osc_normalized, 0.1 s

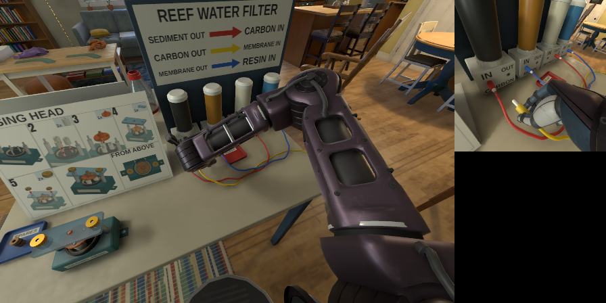R 509 0 68, 29 41 -87, 61 -78 -17, 8, tips 17 26 106, 18 50 106, 4 45 102, -8 31 50, -17 32 45. Base. Camera 132 -22 500, 67 -16 -72, -23 -97 0

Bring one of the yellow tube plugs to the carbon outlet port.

[0.112, -0.039, -0.028, 0.000, 0.000, 0.000, 1.00, 0.000, 0.000, 0.000, 0.000, 0.000, 0.000, 0.000, 0.000, 0.000, 0.000, 0.000, 0.000, 0.000, 0.000, 0.000, 0.000, 0.000, 0.000]
